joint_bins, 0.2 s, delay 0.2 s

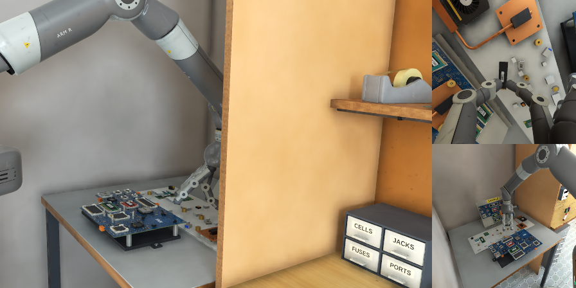R joints 32 52 4 80 -18 56 -160, 622 -320 56, 0 1 -100, -47 88 1, 7, tips 0 -16 176, 30 124 157, 0 14 178, -30 125 157. Torso joints 779. Base. Camera -464 -777 437, 90 40 -18, 41 -91 4

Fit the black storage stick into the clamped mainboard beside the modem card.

128 129 128 128 128 127 128 11 128 128 128 128 128 128 128 128 128 128 128 128 128 128 128 128
